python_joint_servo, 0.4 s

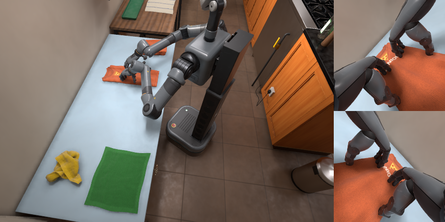R joints 61 18 -72 86 44 -54 34, 557 168 826, -1 0 -100, 64 77 0, 72, tips 17 2 124, 28 91 125, 6 91 125, -17 92 121. L joints 1 57 -26 128 19 -73 60, 498 270 828, -1 0 -100, -99 -17 1, 73, tips 17 -2 123, 28 -91 125, 6 -91 124, -17 -91 121. Torso joints 615. Base. Camera -284 856 1841, 31 -44 -84, -79 -61 2
right.servo_j([1.069, 0.318, -1.260, 1.503, 0.767, -0.943, 0.590])
right.gripper.move(0.072)
right.move_thumb(0.017, 0.002, 0.124)
right.move_index(0.028, 0.091, 0.125)
right.move_middle(0.006, 0.091, 0.125)
right.move_ring(-0.017, 0.092, 0.121)
left.servo_j([0.025, 1.002, -0.461, 2.240, 0.332, -1.276, 1.039])
left.gripper.move(0.073)
left.move_thumb(0.017, -0.002, 0.123)
left.move_index(0.028, -0.091, 0.125)
left.move_middle(0.006, -0.091, 0.124)
left.move_ring(-0.017, -0.091, 0.121)
torso.move(0.615)
base.move(0.000, 0.000, 0.000)

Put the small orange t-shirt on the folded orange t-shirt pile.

right.servo_j([1.064, 0.313, -1.264, 1.494, 0.763, -0.936, 0.589])
right.gripper.move(0.073)
right.move_index(0.027, 0.091, 0.125)
right.move_ring(-0.016, 0.092, 0.121)
left.servo_j([0.023, 0.997, -0.467, 2.232, 0.324, -1.267, 1.039])
left.move_thumb(0.017, -0.003, 0.123)
left.move_index(0.027, -0.091, 0.125)
left.move_ring(-0.016, -0.091, 0.121)
